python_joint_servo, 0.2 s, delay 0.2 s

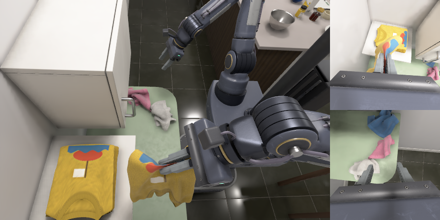R joints 85 16 90 128 -59 33 31, 418 -248 1075, 49 8 -87, 17 -99 0, 59. L joints -33 -14 -21 94 -37 58 17, 455 330 1350, 72 8 -69, 12 -99 1, 6. Torso joints 594. Base. Camera 495 425 1735, -10 -51 -85, -100 4 9
right.servo_j([1.488, 0.271, 1.566, 2.242, -1.030, 0.583, 0.543])
right.gripper.move(0.059)
left.servo_j([-0.574, -0.241, -0.363, 1.641, -0.653, 1.007, 0.304])
left.gripper.move(0.006)
torso.move(0.594)
base.move(0.000, 0.000, 0.000)

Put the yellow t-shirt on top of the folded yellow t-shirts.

left.servo_j([-0.581, -0.072, -0.538, 1.435, -0.404, 0.959, 0.012])
left.gripper.move(0.004)
